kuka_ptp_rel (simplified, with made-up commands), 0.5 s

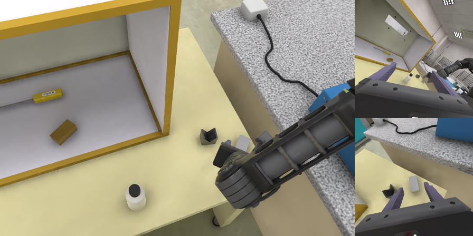R joints -98 -50 -138 142 39 -81 151, 299 -475 69, 12 -64 -76, -98 -18 0, 65. L joints 40 35 7 133 73 66 32, 417 87 265, 36 -93 -7, -83 -36 42, 110. Torso joints 521. Camera 284 -86 771, 25 -45 -86, -82 -57 7

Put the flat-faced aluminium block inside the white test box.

R: PTP_REL {A1 0.46, A2 -4.29, A3 -4.31, A4 -7.85, A5 -4.81, A6 4.27, A7 -2.27}
R: GRIP(45.7)
L: PTP_REL {A1 -0.01, A2 -0.16, A3 0.02, A4 0.06, A5 0.00, A6 0.03, A7 0.11}
SET_torso({t1 -0.8})
